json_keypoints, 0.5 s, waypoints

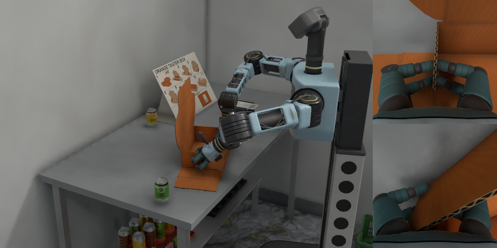R 383 -119 2, 0 -1 -100, 67 74 -1, 5, tips 19 -16 107, 19 5 106, -19 10 105, -19 -17 107. L 498 124 21, 76 0 -65, 0 -100 -1, 0, tips 19 7 106, 19 -6 104, -19 -7 110, -19 7 110. Base. Camera 162 1829 922, 19 -90 -38, -98 -20 0
{"right": {"points": [382.8, -117.3, 122.4, 374.2, -128.1, 2.5, 391.1, -109.6, 2.2], "thumb": [18.8, -16.3, 106.7], "index": [18.6, 5.0, 106.3], "middle": [-18.6, 10.3, 105.3], "ring": [-18.6, -16.6, 107.4]}, "left": {"points": [406.9, 123.6, 99.4, 497.7, 113.7, 20.9, 497.8, 133.7, 21.1], "thumb": [18.7, 7.1, 106.4], "index": [18.6, -5.7, 103.5], "middle": [-18.6, -6.9, 110.3], "ring": [-18.6, 7.3, 110.0]}, "base": [0.0, 0.0, 0.000]}

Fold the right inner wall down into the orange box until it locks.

{"right": {"points": [382.2, -118.2, 107.8, 374.5, -126.5, -12.1, 387.8, -111.6, -12.4], "thumb": [18.8, -4.5, 96.2], "index": [18.6, -12.4, 88.6], "middle": [-18.6, -3.7, 92.2], "ring": [-18.6, 2.5, 90.2]}, "left": {"points": [408.9, 124.3, 96.3, 499.4, 114.7, 17.5, 499.4, 134.7, 17.5], "thumb": [18.7, 0.0, 102.6], "index": [18.6, 4.1, 95.8], "middle": [-18.6, 1.2, 103.8], "ring": [-18.6, 2.4, 106.8]}, "base": [0.0, -0.1, 0.000]}
